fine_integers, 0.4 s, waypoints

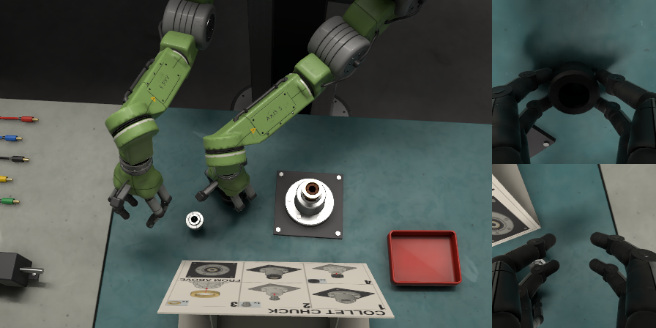R 558 -239 1017, 35 -3 -94, -15 -99 -3, 39, tips 18 -28 147, 18 27 147, -18 27 147, -18 -27 147. L 434 -79 884, 0 0 -100, -60 -80 0, 48, tips 19 32 146, 18 -32 147, -18 -31 147, -18 31 147. Base. Camera 858 82 2175, -36 -10 -93, -19 98 -3
55817,-23918,101737,30783,-2463,5650,3868,1842,-2769,14653,1842,2699,14674,-1842,2699,14674,-1842,-2694,14674,43415,-7890,88440,29771,-9908,-3,4774,1936,3180,14600,1842,-3194,14661,-1842,-3088,14666,-1842,3067,14657,0,0,0

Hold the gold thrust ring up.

55687,-23717,101741,30823,-2333,5635,3876,1842,-2754,14711,1842,2735,14681,-1842,2734,14681,-1842,-2729,14681,43758,-7304,92570,29740,-9094,1276,5403,1818,3453,14699,1842,-3594,14661,-1842,-3581,14655,-1842,3565,14648,-16,-1,0
